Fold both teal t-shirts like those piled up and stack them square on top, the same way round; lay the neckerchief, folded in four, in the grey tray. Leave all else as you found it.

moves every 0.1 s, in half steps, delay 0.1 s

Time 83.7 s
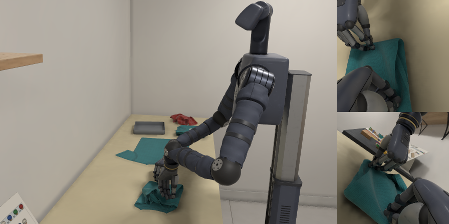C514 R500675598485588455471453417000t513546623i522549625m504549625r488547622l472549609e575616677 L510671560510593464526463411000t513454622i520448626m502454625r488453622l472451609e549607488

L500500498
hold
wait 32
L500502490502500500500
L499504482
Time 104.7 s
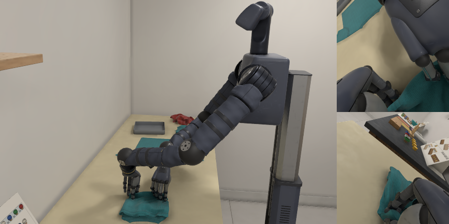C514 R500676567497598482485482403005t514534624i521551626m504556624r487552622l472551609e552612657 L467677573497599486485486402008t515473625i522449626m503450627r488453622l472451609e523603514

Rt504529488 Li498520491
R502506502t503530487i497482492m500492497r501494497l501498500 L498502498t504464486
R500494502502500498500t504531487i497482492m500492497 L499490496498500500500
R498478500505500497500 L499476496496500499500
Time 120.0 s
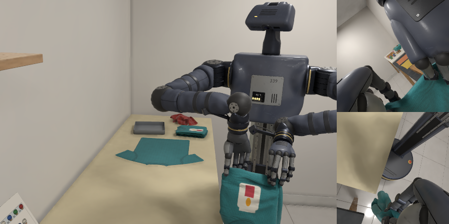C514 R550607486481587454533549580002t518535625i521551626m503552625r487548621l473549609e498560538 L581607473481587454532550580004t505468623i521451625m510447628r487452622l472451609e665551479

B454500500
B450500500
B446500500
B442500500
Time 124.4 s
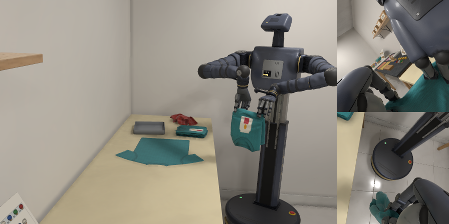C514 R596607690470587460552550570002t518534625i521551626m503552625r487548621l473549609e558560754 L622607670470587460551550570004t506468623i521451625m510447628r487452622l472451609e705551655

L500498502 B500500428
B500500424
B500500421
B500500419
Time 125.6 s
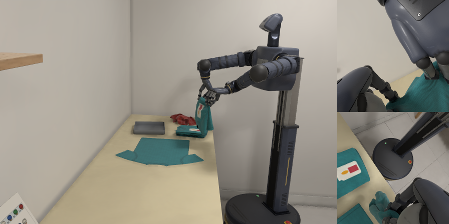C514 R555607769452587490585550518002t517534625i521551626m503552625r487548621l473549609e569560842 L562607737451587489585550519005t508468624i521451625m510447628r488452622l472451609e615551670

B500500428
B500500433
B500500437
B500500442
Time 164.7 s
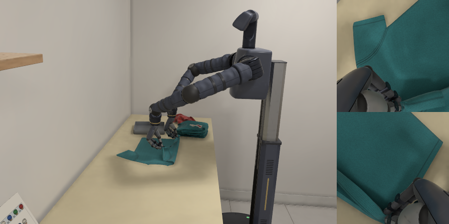C514 R516672764559580494420559509000t514539625i522551626m505551625r487548621l472549610e546566813 L492663691559580494580440492000t515460626i521448626m503450626r487453622l472451610e530575636

R496504499499500492500 L480526500499500494500
R496502499499500494500 L486524502499500496500
R498502500 L492514501498500498500
hold
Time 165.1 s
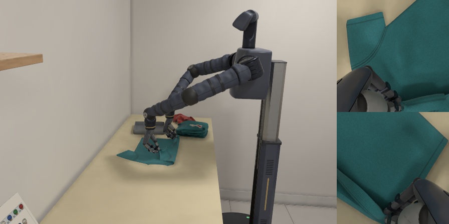C514 R515673764564577493424564508000t514539625i522551626m505551625r487548621l472549610e545568811 L488669691564577493576436492000t515460626i521448626m503450626r487453622l472451610e530579645

hold
hold
R496500499 L496502499
R492500501 L492506501
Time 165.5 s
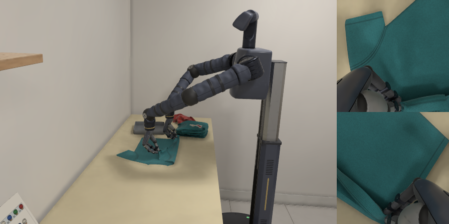C514 R515673764564577493424564508000t514539625i522551626m505551625r487548621l472549610e545568811 L487670691564577493576436492000t515460626i521448626m503450626r487453622l472451610e530580646

R489500502 L487510502
R487502502 L486510502
R488502500 L487510502
R492500501 L492508501
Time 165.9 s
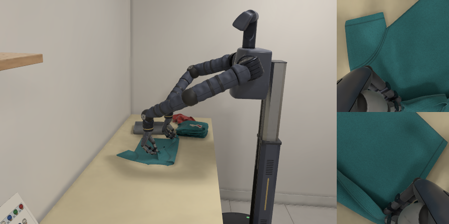C514 R513674764564577493424564508000t514539625i522551626m505551625r487548621l472549610e545569810 L485671691564576493576436492000t515460626i521448626m503450626r487453622l472451610e530581651

R496498501 L496504499
hold
hold
R500500500
Rt504529486i498484493m500494497r500501501l500501500 Lt504469485i499516493m501508495r500498500l500498500
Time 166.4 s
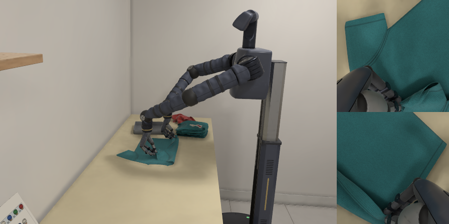C514 R512674765564577493424564508000t514539625i522551626m505551625r487548621l472549610e545569810 L484673692564577493576436492000t515460626i521448626m503450626r487453622l472451610e530582653

R498500500t503514494i499497498m499503499r500509501l498508501 L498500500t502486493i500504497m501498498r499490501l498491501
R498498500t502492499i501511500m499514500r499516501l499518501 L496498501t501508499i500489500m501483501r500481500l498480501
R498496500t503483500i503516500m500518500r500517500l500519500 Lt500519500i500485500m501481500r500480500l500479500
R498496502t502480500i501518499m500516500r501511500 L498498500t501521500i500483499m501484499l501487499
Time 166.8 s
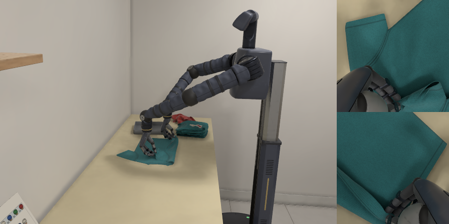C514 R511673765564577493424564508005t514538624i520557626m504560625r487559622l471561611e544569809 L483672692564577493576436492005t515461624i521443626m504440626r487440622l470437611e530582654

R498498502t501488500i501511499m500508500r501508499l502506499 L498498500t500513500i500489499m500493499r501493500l502494499
R496498499t500497500m500502500r500506500l501504499 L498498500t500503500i500496500m500498500l501497499
R496498499i500500501r500504500 L498498500
R498498500i500499500 L496498499t500499500i500501500
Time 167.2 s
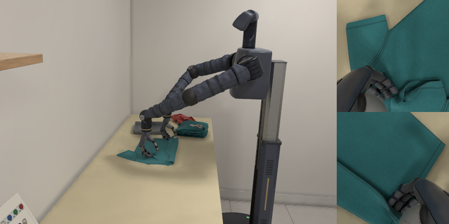C514 R511673765564577493424564508034t515522624i522571625m504571625r487570622l473571609e544569809 L483672692564577493576436492034t515478625i521429625m504429625r488429622l472427609e530582654

R498498500 L496498501
R492492501500500502500 L491492503500500502500
R479484502501500506500 L481482503501500506500
R469476503500500510500 L469474503502500511500
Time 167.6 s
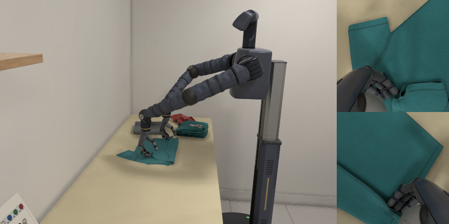C514 R509672765563577493423563508032t515523624i521570625m504571625r488571622l473573609e544569809 L481671692563577493577437492032t515477624i521430625m504429625r488429622l472427609e530581655

R463470502502500514500 L463470502502500514500
R461466503503500519500e497472508 L463468502501500518500
R460466505502500521500e498470510 L465468502502500521500
R459466505502500523500e498472510 L465466502502500525500e489470468
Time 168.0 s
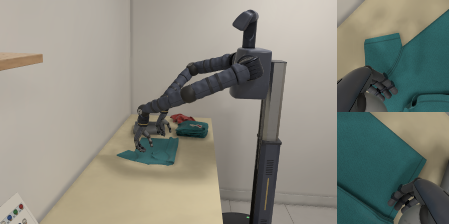C514 R500665766553585495416553509032t515523624i521570625m504571625r488571622l473573609e544564811 L473665693553584494584446491032t515477624i521430625m504429625r488429622l472427609e529578653

R459466503502500525500e500474510 L465466502502500525500e491468468
R459464503502500525500 L467464504504500525500
R460466505502500525500 L469468503504500525500
R463468504502500525500 L473470503504500525500
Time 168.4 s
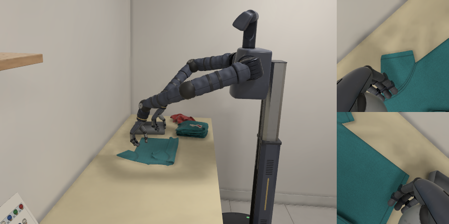C514 R491658767537593496408537510032t515523624i521570625m504571625r488571622l473573609e544559813 L465657694537593496592463490032t515477624i521430625m504429625r488429622l472427609e527572646

R467470502504500525500 L477472502502500525500
R473474503504500525500 L482476501502500523500
R477478504502500523500 L487478502502500521500
R481482503501500518500 L492482501503500519500
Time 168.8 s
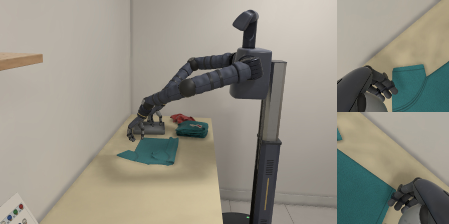C514 R483652768519598498402519510032t515523624i521570625m504571625r488571622l473573609e545556815 L459652694520598498597480490032t515477624i521430625m504429625r488429622l472427609e526568640

R486484502502500514500 L496488501501500516500
R490490500500500512500 L498492500502500513500
R494496501501500506500 L498496500501500506500
hold
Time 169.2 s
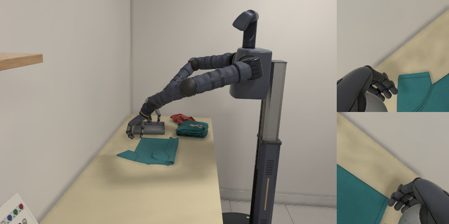C514 R480649768509600499401509511032t515523624i521570625m504571625r488571622l473573609e546556817 L458649694509600499599491489032t515477624i521430625m504429625r488429622l472427609e527566636

hold
hold
R489500502500500502500 L486500502500500502500
R477500502499500504500e492498490 L467500504501500504500e493500527
R467500504501500506500 L452500506501500506500
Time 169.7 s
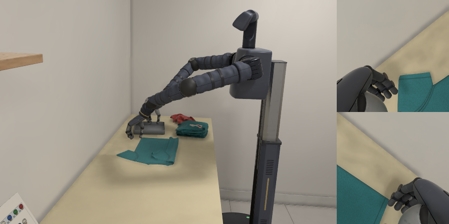C514 R479650768508600499401508511032t515523624i521570625m504571625r488571622l473573609e546557817 L457650694508600499599492489032t515477624i521430625m504429625r488429622l472427609e526567637

R462500506501500506500 L444498506501500506500
R461500503501500506500 L442500506501500506500
R461498503501500506500 L444500506501500508500
R467498504501500506500 L450500506
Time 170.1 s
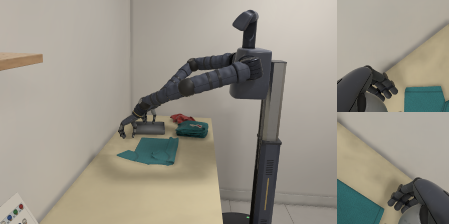C514 R471650769504600500401504511032t515523624i521570625m504571625r488571622l473573609e544557814 L445649696504600500599496489032t515477624i521430625m504429625r488429622l472427609e525568647

R473500503501500506500 L459498505501500506500
R485500503 L477500502
hold
hold
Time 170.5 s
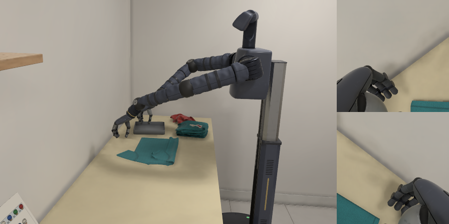C514 R465650770500600500401500511032t515523624i521570625m504571625r488571622l473573609e542559811 L436650697500600500599500489032t515477624i521430625m504429625r488429622l472427609e526572658

R500498498
L500500500
R500508500e498504498 L500508500e499506506
R500524500e498518498 L500524502e501520506
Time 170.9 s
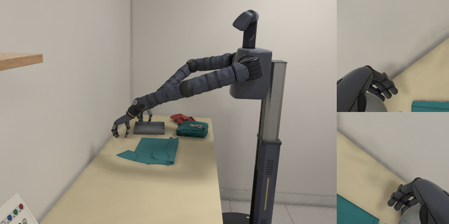C514 R465649770500600500401500511032t515523624i521570625m504571625r488571622l473573609e542559811 L436649696500600500599500489032t515477624i521430625m504429625r488429622l472427609e526572658

R500540500e498536498 L500540500e501538506
R500548500e500544498 L500548500e503546509
R500542500e500540500 L498544500e501542506
R500542500e500542500 L500544500e501542504
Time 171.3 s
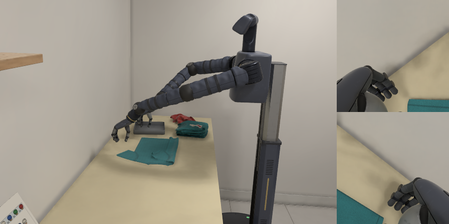C514 R465657770500600500401500511032t515523624i521570625m504571625r488571622l473573609e542565810 L436657697500600500599500489032t515477624i521430625m504429625r488429622l472427609e527579660

R502540500e500540502 L500538498e500540500
R502538500e500538500 L502536500e500538500
R500532500e500534502 L500532500e498534498
R500534500e500536502 L500534500e498536498
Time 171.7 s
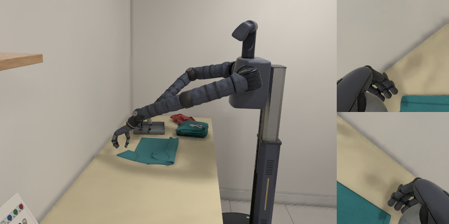C514 R465666770500600500401500511032t515523624i521570625m504571625r488571622l473573609e542574810 L436666697500600500599500489032t515477624i521430625m504429625r488429622l472427609e527587660

R500530500e501532504 L500530500e497532491
R500518500e501520504 L500518498e496520489
Le497506493
hold
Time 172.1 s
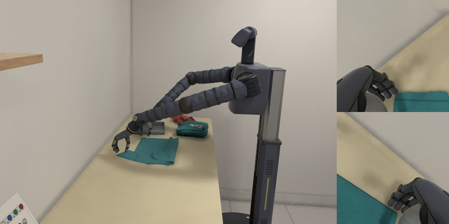C514 R465672770500600500401500511032t515523624i521570625m504571625r488571622l473573609e542581811 L436672697500600500599500489032t515477624i521430625m504429625r488429622l472427609e526594659

hold
L502500502
R500500500
R500504500 L500504500
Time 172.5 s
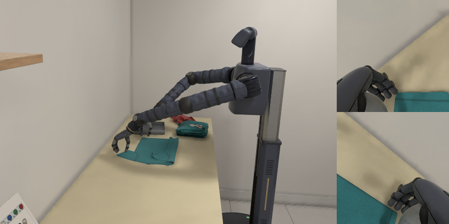C514 R465672770500600500401500511032t515523624i521570625m504571625r488571622l473573609e542581811 L436672697500600500599500489032t515477624i521430625m504429625r488429622l472427609e526594658

R500510500 L500512500
R500518500 L502518500
R500520500 L500520500
R502520500 L500520500
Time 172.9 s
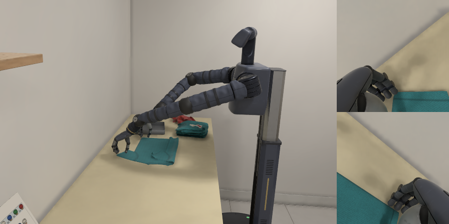C514 R465674770500600500401500511032t515523624i521570625m504571625r488571622l473573609e542582810 L436674697500600500599500489032t515477624i521430625m504429625r488429622l472427609e527595660

R500516500 L500518500
R500510500 L500510498
L502504500
hold
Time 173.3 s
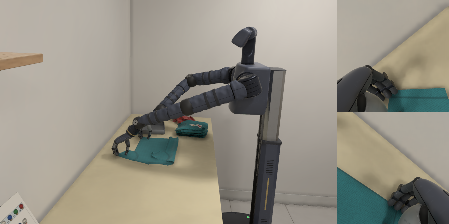C514 R465677770500600500401500511032t515523624i521570625m504571625r488571622l473573609e542584809 L436677697500600500599500489032t515477624i521430625m504429625r488429622l472427609e528598665

hold
R502504500t500501500m500499500r500498500l500498500 L502504500t500499500i500501500m500502500r500503500l500502500
R506506499t500505500i500497500m500496500r500494500l500495500 L504506499t500495500i500504500m500505500r500506500l500505500
R508504499 L506506499l500505500
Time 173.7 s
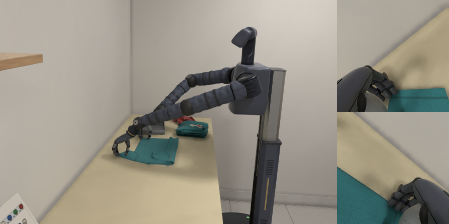C514 R465678770500600500401500511032t515524624i521570625m504571625r488571622l473572609e542585809 L436677697500600500599500489032t515476624i521430625m504430625r488430622l472427609e528598665

R506504499t500504500i500497500m500496500r500494500l500495500 L509506497t500496500i500504500m500505500r500506500l500505500
R504504501t500503500i500497500m500496500r500494500l500495500 L507506497t500496500i500504500m500505500r500506500l500505500
R506504501t500503500i500497500m500496500r500494500l500495500 L507506497t501496500i500504500m500505500r500506499l500505500
R506504501i500497500m500496500r500494500l500495500 L508506499i500504500m500505500r500506499l500505500
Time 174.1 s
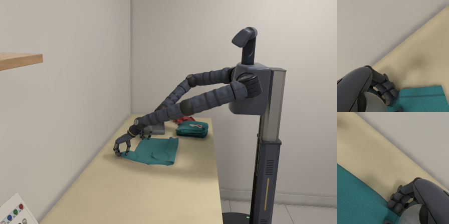C514 R466678770500600500401500511022t514529624i521566625m504566625r487563622l472566609e543585810 L437678697499600500599501489021t515471624i521435625m504436625r488438622l472434609e528597661

R506504501t500502500i500497500m500496500r500494500l500495500 L508506499t500496500i500504500m500505500r500506500l500505500
R506504499t500502501i500497501m500496501r500494500l500495500 L508506499t500497500i500504500m500505500l500505500
R506504499t500502501i500497501m500496501r500494499l500495500 L508506499t500497500i500504500m500505500r500505500l500505500
Rt500502501i500496500m500495500r500494499l500495500 Lt500497500i500504500m500505500r500505500l501505500
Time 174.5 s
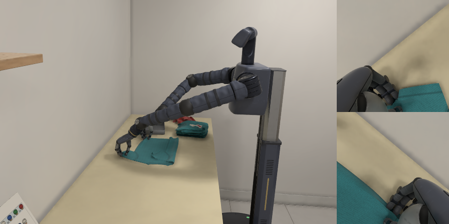C514 R468678770500600500401500511013t515534624i521563625m504560625r487555622l472559609e543585811 L439678697499600500599501489010t515466624i521440625m504442625r488445622l472440609e527597657

Rt500504500i500494499m500494499r500494500l500495500 L502506498t500497500i500504500m500505500r500505500l501505500
Rt500505500i500494500m500494500r500495500l500495500 Lt500497500i500504500m500505500r500505500l500505500
Rt500505500i500495500m500495500l500495500 Lt500496500i500504500m500505500l500505500
Rt500505500i500495500m500495500 Lt500496500i500504500m500505500l500505500
